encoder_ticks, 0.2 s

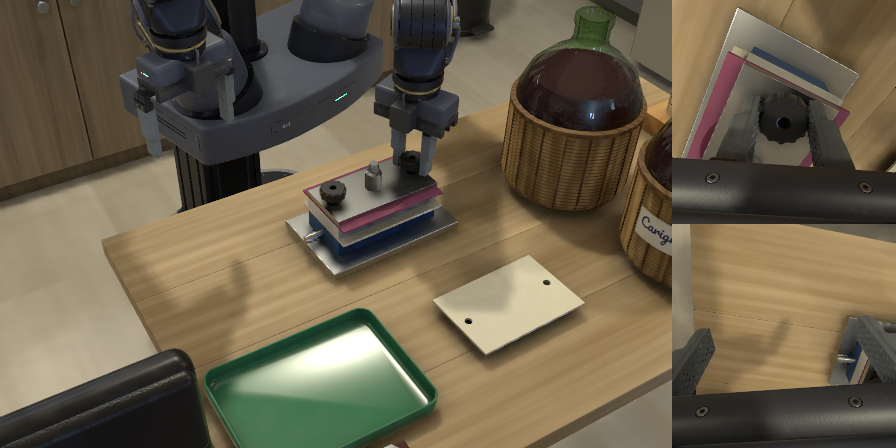R joints 17 -1 -1 100 -20 76 -15, 347 -393 194, 0 0 -100, 0 100 0, 110. L joints -33 65 13 50 -27 81 -32, 523 -136 100, 0 0 -100, 99 17 0, 35. Torso joints 347. Camera 1163 -923 835, -54 53 -65, 70 71 0
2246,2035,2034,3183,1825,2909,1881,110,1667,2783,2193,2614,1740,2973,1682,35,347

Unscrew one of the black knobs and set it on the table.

2246,2035,2034,3183,1825,2909,1881,110,1641,2780,2129,2610,1796,2966,2004,22,347
